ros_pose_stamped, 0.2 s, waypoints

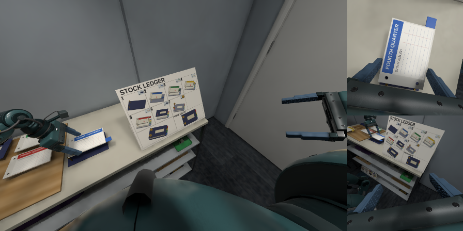R 277 -411 272, 57 64 -52, 82 -50 28, 110. L 484 351 60, 11 -33 -94, -94 -33 0, 104. Base. Camera 109 -17 520, 70 -15 -70, -21 -98 0
right_pose: {position: {x: 0.2767, y: -0.4110, z: 0.2722}, orientation: {x: -0.724, y: -0.484, z: -0.476, w: 0.122}}
right_gripper: {position: 0.1100}
left_pose: {position: {x: 0.4840, y: 0.3508, z: 0.0599}, orientation: {x: 0.803, y: -0.569, z: 0.144, w: 0.104}}
left_gripper: {position: 0.1040}
base: {forward: 0.0000, left: 0.0000, turn_left: 0.000}

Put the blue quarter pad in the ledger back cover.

left_pose: {position: {x: 0.4811, y: 0.3566, z: 0.0589}, orientation: {x: 0.803, y: -0.569, z: 0.145, w: 0.104}}
left_gripper: {position: 0.0948}
base: {forward: 0.0000, left: 0.0003, turn_left: 0.000}
